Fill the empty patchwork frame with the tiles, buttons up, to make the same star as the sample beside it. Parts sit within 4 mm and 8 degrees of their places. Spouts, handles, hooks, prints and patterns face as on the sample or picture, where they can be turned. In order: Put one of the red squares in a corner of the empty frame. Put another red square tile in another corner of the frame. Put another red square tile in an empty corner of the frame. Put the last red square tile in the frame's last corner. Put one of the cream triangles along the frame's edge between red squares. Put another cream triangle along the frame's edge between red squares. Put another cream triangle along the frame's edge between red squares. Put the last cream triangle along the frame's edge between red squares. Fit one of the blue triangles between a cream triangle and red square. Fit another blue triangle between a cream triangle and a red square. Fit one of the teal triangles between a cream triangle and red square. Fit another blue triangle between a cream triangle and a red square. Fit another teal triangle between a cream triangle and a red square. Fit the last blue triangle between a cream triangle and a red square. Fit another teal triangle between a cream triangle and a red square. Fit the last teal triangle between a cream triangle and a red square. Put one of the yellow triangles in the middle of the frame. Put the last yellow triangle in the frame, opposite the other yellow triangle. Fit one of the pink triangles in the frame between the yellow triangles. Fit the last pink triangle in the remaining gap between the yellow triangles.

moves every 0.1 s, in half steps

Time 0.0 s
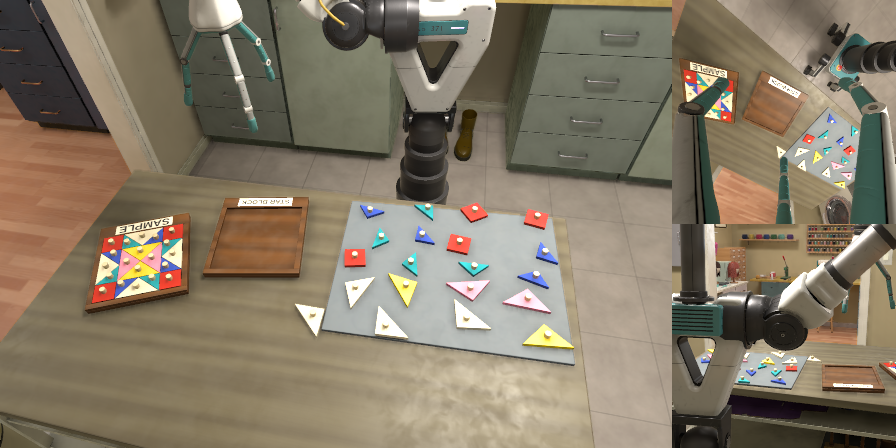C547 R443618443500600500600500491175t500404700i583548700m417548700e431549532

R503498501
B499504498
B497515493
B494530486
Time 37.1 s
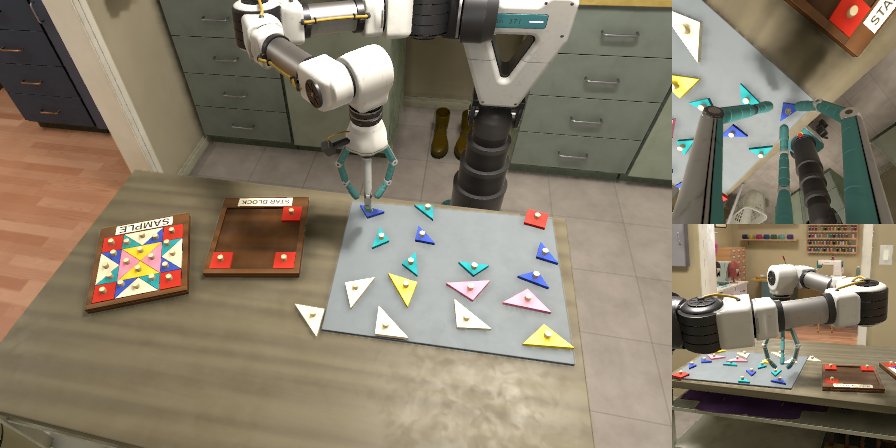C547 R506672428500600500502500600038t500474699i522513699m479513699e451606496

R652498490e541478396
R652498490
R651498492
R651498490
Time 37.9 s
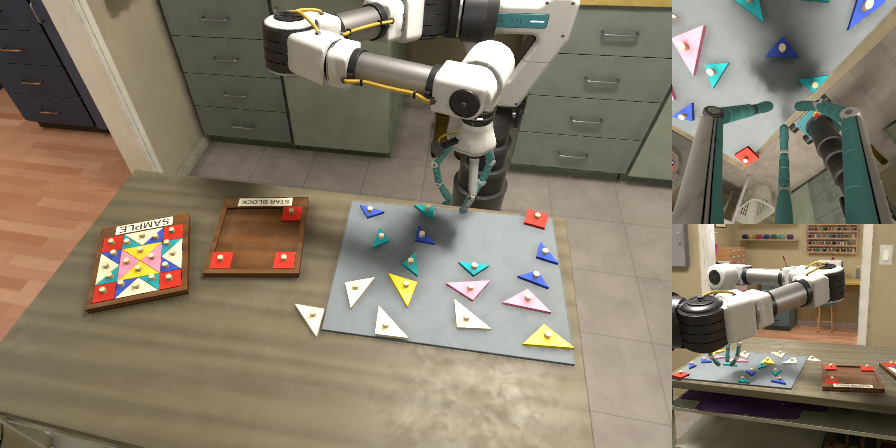C547 R554672423500600500502500600038t500474699i522513699m479513699e473599458

R651498492
R645502492
R637512493
R618522493
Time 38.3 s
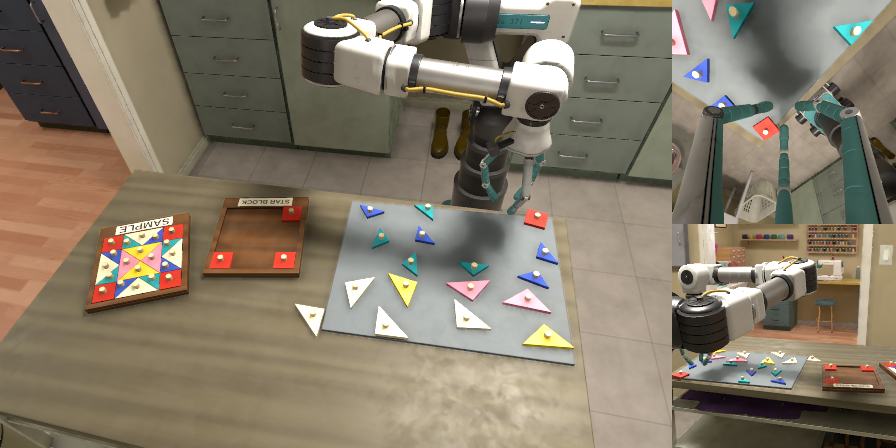C547 R577673422500600500502500600038t500474699i522513699m479513699e492597443

R595528494
R571528498
R548524499
R529516499
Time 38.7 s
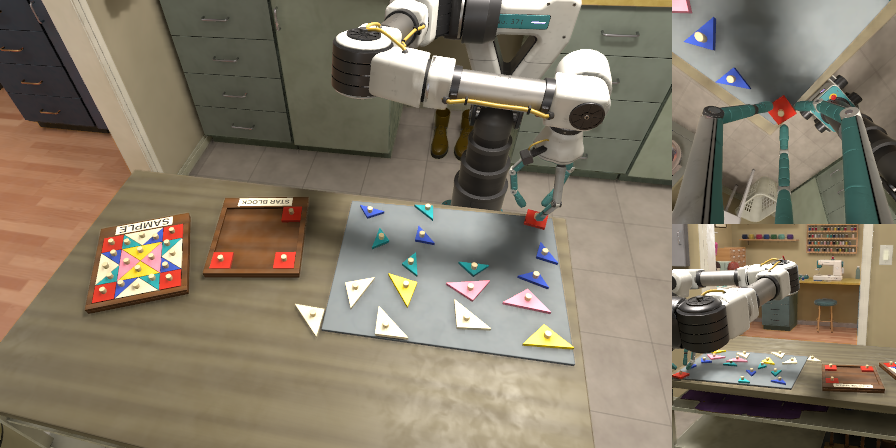C547 R590677421500600500502500600038t500474699i522513699m479513699e503599437

R515508501
hold
hold
hold
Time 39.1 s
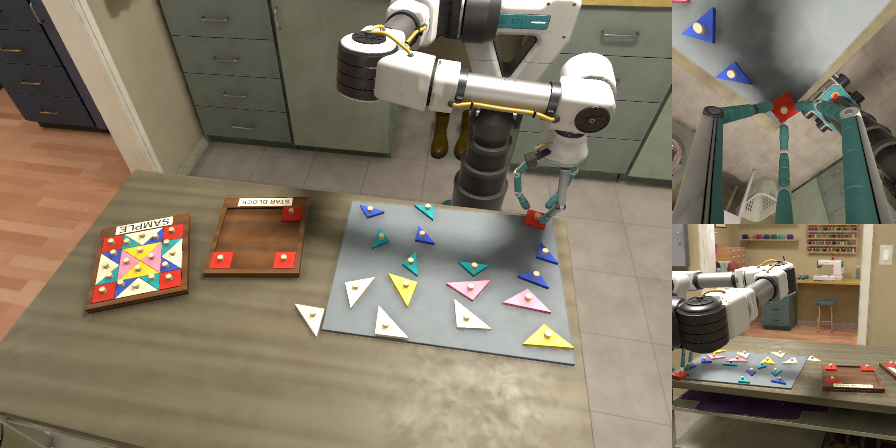C547 R592679421500600500502500600038t500474699i522513699m479513699e505600436

R503508501t500502500i498499500m501499500
R501518502t500508500i494496500m506496500
R501522502t500511500i491494500m509494500
R503520501t500511500i490494500m510495500
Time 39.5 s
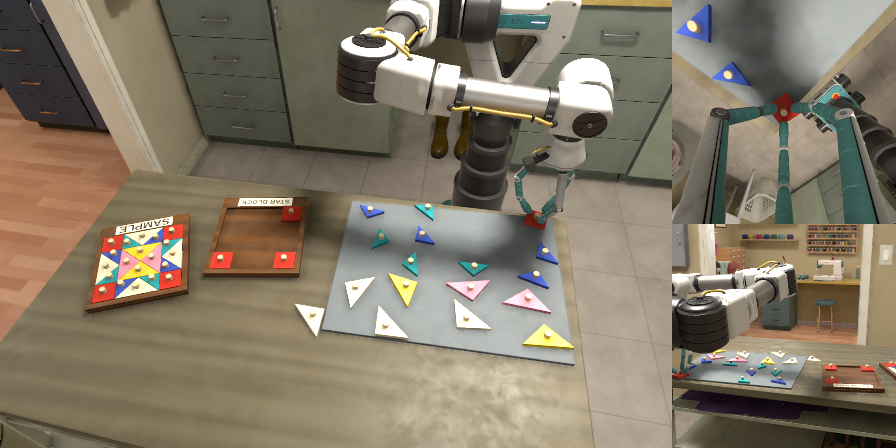C547 R592681421500600500502500600020t500484699i515508699m486508699e505601436

R503512501t500501500i499500500m501500500
Rt500505499i494497498m506497498
Rt500502500i498499500m501499500
Rt500504501m502498501
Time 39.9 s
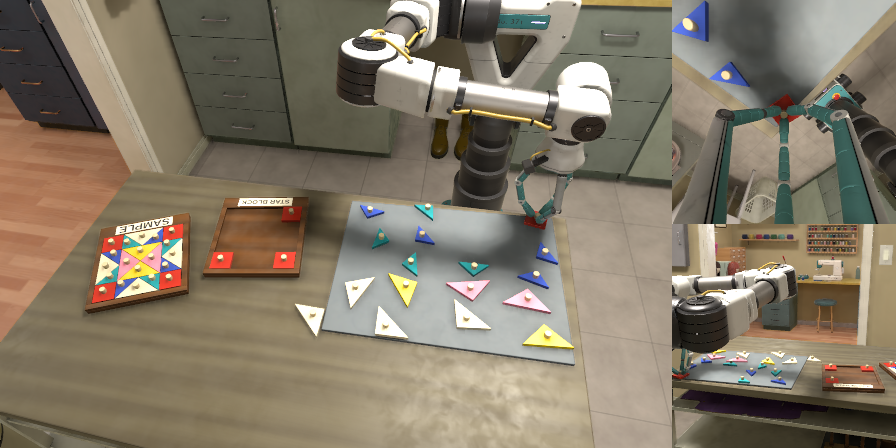C547 R592683421501600500502500600010t500489699i510506699m490506699e505602435

Rt500499501i501501501m498501501
Rt500503498i496498498m504498498
Rt500507497i491495496m509495496
hold
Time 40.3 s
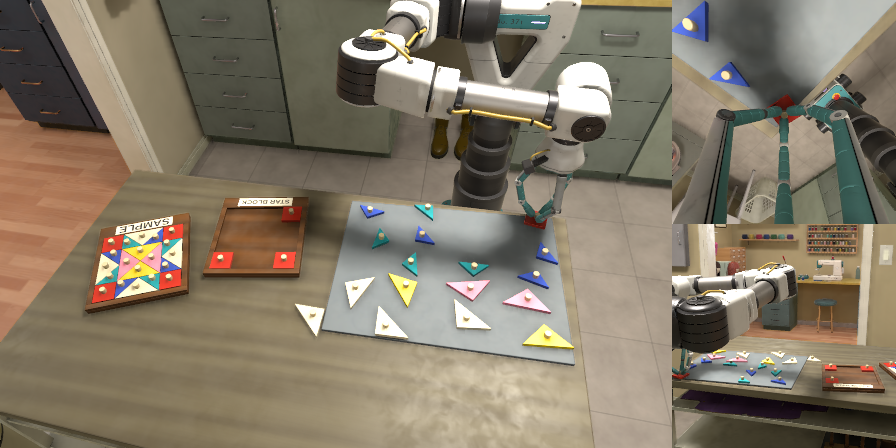C547 R592683421500600500502500600007t500490698i509506698m491505698e505602435

hold
hold
R503486501i492495497
R501472502
R496460501
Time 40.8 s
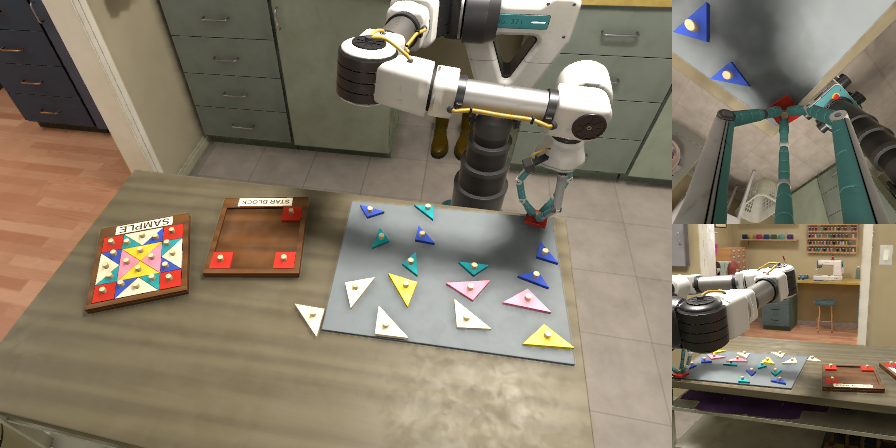C547 R592681421500600500502500600007t500490698i509505698m491505698e505601436

R488456502500498500500
R468460504500494500500
R445464506501492502500e445482531
R415474509501492502500e420490545
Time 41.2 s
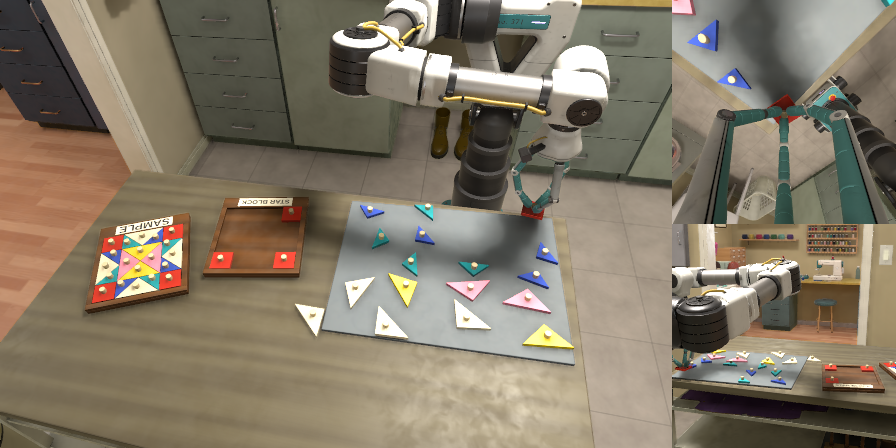C547 R587675421500600500499500600007t500490698i509505698m491505698e500598438

R391480509501492502500e400498560
R373490512500490500500e388508575
R363492512500490500500e383512587
R359496513501490502500e383512598
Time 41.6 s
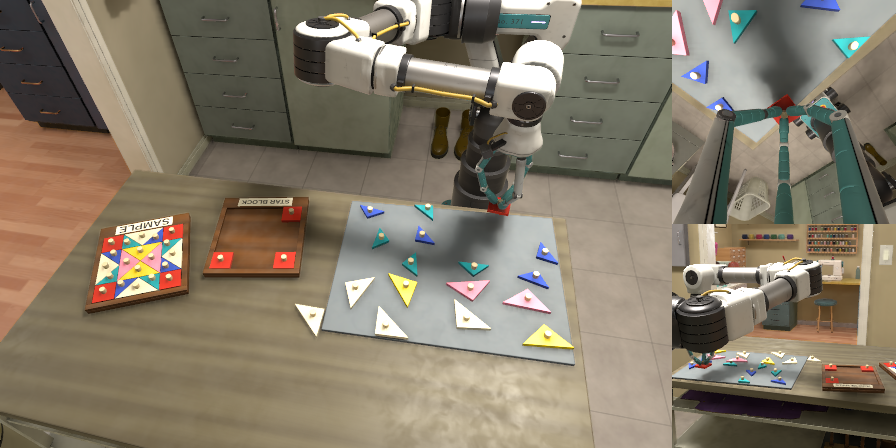C547 R568673422501600500494500600007t500490698i509505698m491505698e483598449

R357498513501492502500
R357498513501492502500
R357500513501490502500
R357498513501490502500
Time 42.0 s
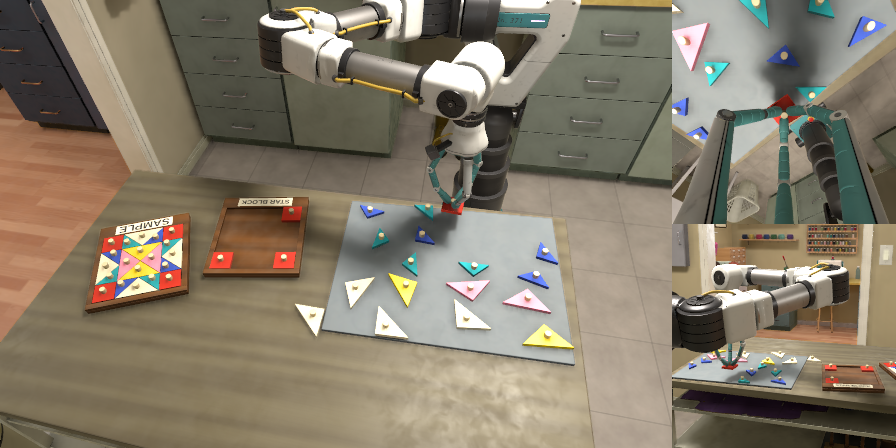C547 R544673424500600500489500599007t500490698i509505698m491505698e467601466

R359498513501490502500
R359498513501492502500
R359498513501492502500e443518616
R356498512500492500500e450516617
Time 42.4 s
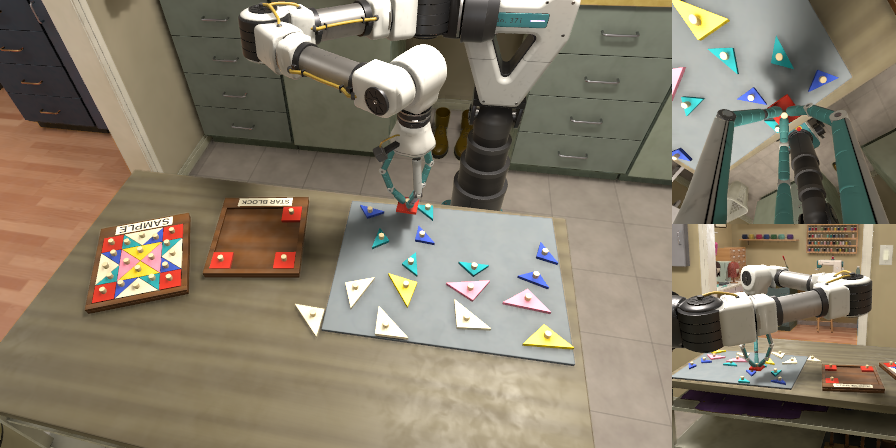C547 R521673426500600500484500599007t500490698i509505698m491505698e455605485

R356496512500490500500
R357498513500490500500
R357496513501490502500
R359496513499492503500
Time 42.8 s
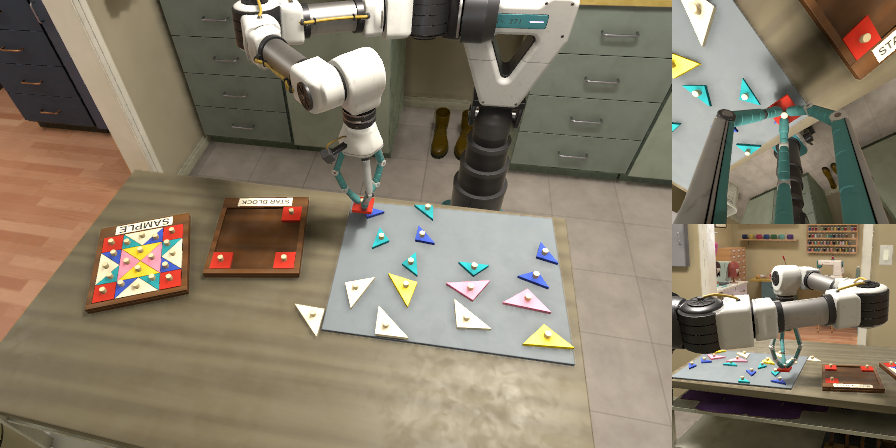C547 R497673428501600500479500598007t500490698i509505698m491505698e449607502

R357498513499492503500
R357498513501492502500
R357498513501490502500
R356498512501490502500e494504552
